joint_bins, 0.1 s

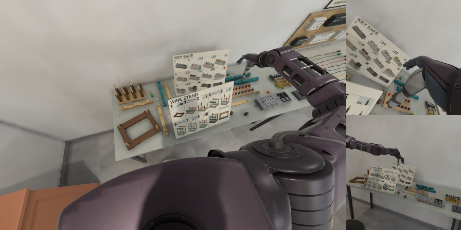R joints 35 77 -40 81 71 -39 14, 519 -495 345, 15 0 -99, 97 -18 14, 81, tips 13 -11 103, 20 89 104, 5 90 105, -8 33 56, -18 32 50. Torso joints 867. Base. Camera 111 -16 788, 44 -10 -89, -23 -97 0

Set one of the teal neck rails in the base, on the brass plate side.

128 128 128 128 129 129 127 255 128 128 128 128 128 128 128 128 128 128 128 128 128 128 128 128 131 120 128
